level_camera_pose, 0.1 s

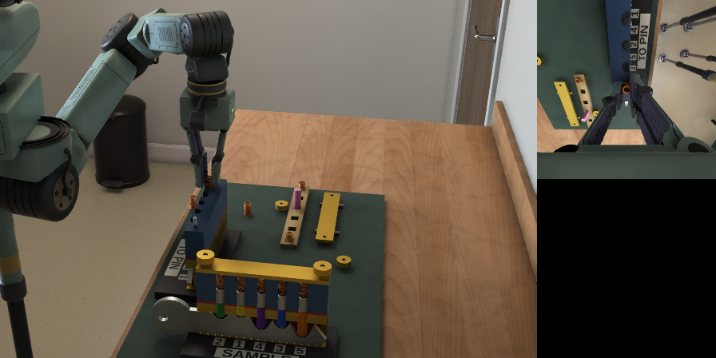R -94 583 1209, 0 100 0, -99 0 14, 11. Base. Camera 744, 1 44 90, 100 -2 0
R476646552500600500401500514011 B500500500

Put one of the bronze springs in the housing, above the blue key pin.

R477647552500600500401500515008
